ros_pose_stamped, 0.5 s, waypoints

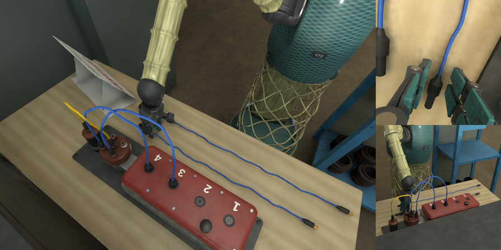R 733 -570 884, 1 -13 -99, 97 -22 4, 35. Camera 1123 -275 1566, -55 -20 -81, -35 94 1
pose: {position: {x: 0.7327, y: -0.5703, z: 0.8837}, orientation: {x: 0.781, y: 0.621, z: -0.034, w: 0.054}}
gripper: {position: 0.0346}

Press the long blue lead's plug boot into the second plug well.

pose: {position: {x: 0.7332, y: -0.5715, z: 0.8722}, orientation: {x: 0.782, y: 0.620, z: -0.033, w: 0.054}}
